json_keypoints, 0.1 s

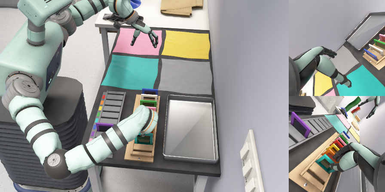R 540 -220 91, 0 0 -100, 0 100 0, 16, tips 12 25 105, 18 54 106, 3 54 105. L 500 137 233, 0 0 -100, -100 0 0, 81, tips 13 10 103, 18 -89 104, 3 -90 105. Base. Camera 627 -935 973, -8 71 -70, 99 11 0
{"right": {"points": [540.2, -219.7, 210.5, 539.8, -238.3, 90.6, 539.6, -201.8, 90.5], "thumb": [12.4, 24.7, 104.8], "index": [17.6, 53.9, 105.9], "middle": [3.1, 53.6, 105.5]}, "left": {"points": [500.2, 136.6, 352.6, 449.6, 136.5, 232.7, 550.2, 136.6, 232.5], "thumb": [12.7, 10.3, 103.3], "index": [17.8, -89.0, 104.3], "middle": [3.4, -89.5, 105.2]}, "base": [0.0, 0.0, 0.000]}

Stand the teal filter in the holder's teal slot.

{"right": {"points": [538.8, -222.4, 200.9, 539.3, -240.7, 80.9, 539.1, -204.4, 80.8], "thumb": [12.5, 24.6, 104.9], "index": [17.6, 54.4, 105.9], "middle": [3.1, 53.7, 105.4]}, "left": {"points": [500.3, 136.2, 352.5, 449.8, 136.2, 232.6, 550.4, 136.3, 232.4]}, "base": [0.2, 0.0, 0.000]}
